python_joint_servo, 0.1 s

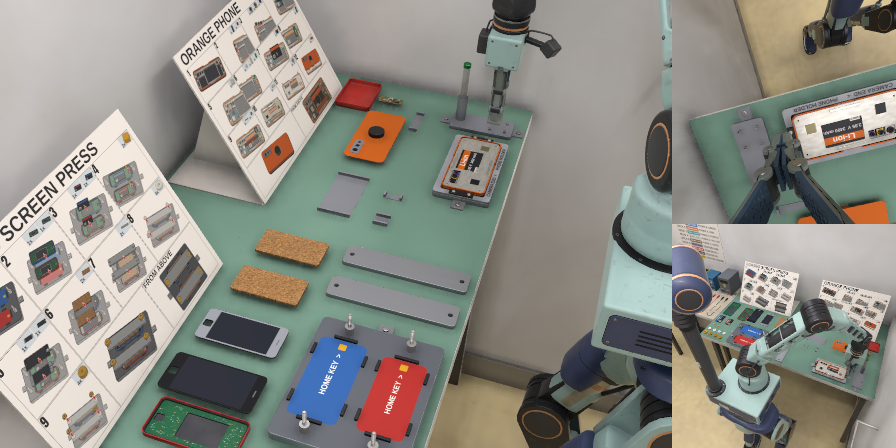R joints 71 39 25 102 -23 44 -35, 337 -394 72, 0 0 -100, -1 100 0, 0. Torso joints 399. Base. Camera 177 984 933, 25 -72 -64, -94 -34 2
arm.servo_j([1.236, 0.686, 0.434, 1.780, -0.400, 0.762, -0.603])
arm.gripper.move(0.000)
torso.move(0.399)
base.move(0.000, 0.000, 0.000)

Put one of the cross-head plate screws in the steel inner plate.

arm.servo_j([1.242, 0.691, 0.434, 1.767, -0.399, 0.770, -0.614])
arm.gripper.move(0.012)
